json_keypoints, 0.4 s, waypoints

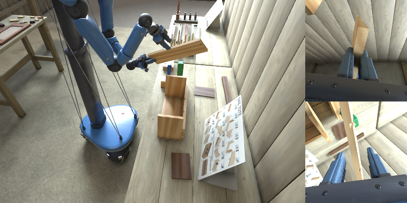R 523 -31 406, 55 37 -75, -2 90 43, 46. L 424 39 250, 85 -23 48, 0 90 43, 16. Base. Camera 609 -1148 993, -12 71 -69, 99 16 -1
{"right": {"points": [457.3, -75.9, 496.3, 523.5, -61.2, 391.9, 522.3, -1.5, 420.6]}, "left": {"points": [322.9, 66.6, 192.3, 424.4, 55.1, 257.7, 424.5, 22.9, 242.2]}, "base": [0.0, 0.0, 0.000]}

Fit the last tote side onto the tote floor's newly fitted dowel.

{"right": {"points": [513.0, -44.4, 420.3, 576.9, -29.9, 314.5, 576.9, 29.7, 343.4]}, "left": {"points": [323.2, 66.4, 190.7, 422.8, 48.5, 255.9, 423.2, 30.3, 247.3]}, "base": [0.0, -0.2, 0.000]}
